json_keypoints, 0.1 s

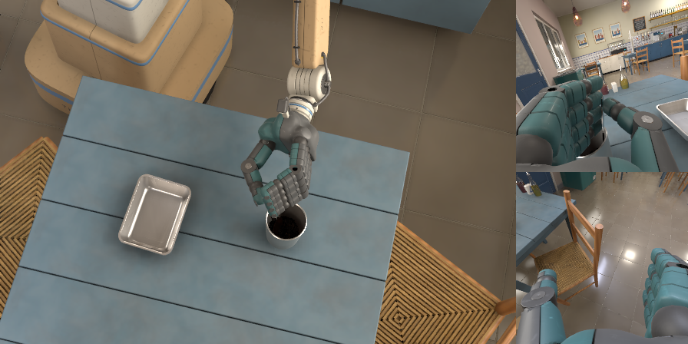R 636 -260 969, 65 47 -60, 59 -80 1, 156, tips 0 -96 181, 43 93 184, 14 93 184, -14 93 184, -43 93 184. L 472 654 907, 99 14 5, 15 -96 -25, 0, tips 0 13 179, 43 -9 183, 14 -9 183, -14 -9 183, -43 -9 183. Camera 974 802 2499, -32 -11 -94, -46 89 5
{"right": {"points": [558.3, -316.5, 1041.5, 583.3, -189.2, 968.5, 688.1, -331.1, 970.1], "thumb": [0.0, -95.8, 180.6], "index": [42.7, 92.9, 183.7], "middle": [14.2, 92.9, 183.7], "ring": [-14.2, 92.9, 183.7], "little": [-42.7, 92.9, 183.7]}, "left": {"points": [353.3, 637.0, 900.4, 473.4, 644.2, 904.1, 470.5, 663.3, 909.2], "thumb": [0.0, 13.1, 179.2], "index": [42.7, -9.2, 183.0], "middle": [14.2, -9.2, 183.1], "ring": [-14.2, -9.2, 183.0], "little": [-42.7, -9.1, 183.0]}}

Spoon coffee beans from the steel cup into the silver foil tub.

{"right": {"points": [558.3, -316.4, 1041.4, 583.5, -189.0, 968.5, 688.3, -330.9, 970.1]}, "left": {"points": [354.0, 630.7, 892.1, 474.2, 637.4, 895.7, 471.3, 655.7, 903.3], "thumb": [0.0, -5.8, 170.9], "index": [42.7, -1.0, 179.2], "middle": [14.2, 0.6, 179.1], "ring": [-14.2, 0.6, 179.1], "little": [-42.7, 0.7, 179.1]}}
